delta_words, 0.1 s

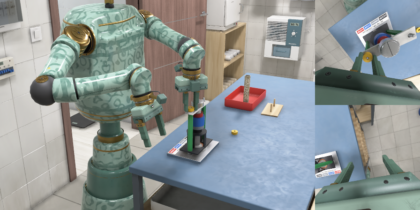R -17 571 1151, 26 96 -14, -51 1 -86, 85. L 114 542 1340, -1 100 0, 95 1 30, 27. Base. Camera 753, -1 37 93, 100 2 0

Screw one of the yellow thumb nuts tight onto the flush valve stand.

R right 0 L left 1 up 1 away 1 cw 9 close 27 B500500500
